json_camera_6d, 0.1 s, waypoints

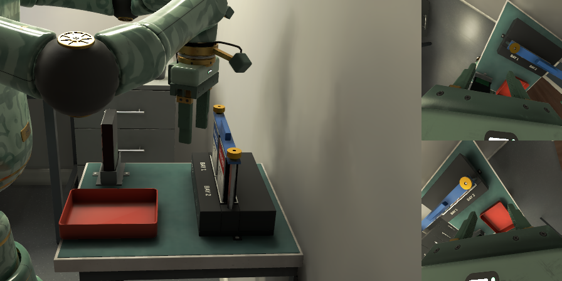R -30 -21 829, -5 92 39, -33 35 -88, 69. L -40 -163 1097, -6 92 40, 34 39 -85, 68. Base. Camera 1356, 5 -92 -39
{"right": {"position": [-0.030, -0.021, 0.829], "rotation": [0.943, 0.172, -0.286, -0.330, 0.351, -0.876], "gripper": 0.069}, "left": {"position": [-0.040, -0.163, 1.097], "rotation": [0.939, -0.088, 0.332, 0.339, 0.393, -0.855], "gripper": 0.068}, "base": [0.000, 0.000, 0.000]}

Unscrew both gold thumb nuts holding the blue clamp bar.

{"right": {"position": [-0.016, -0.021, 0.833], "rotation": [0.668, 0.317, -0.673, -0.742, 0.224, -0.632], "gripper": 0.065}, "left": {"position": [-0.029, -0.154, 1.093], "rotation": [0.997, 0.071, -0.037, -0.062, 0.398, -0.915], "gripper": 0.064}, "base": [-0.001, 0.000, 0.000]}
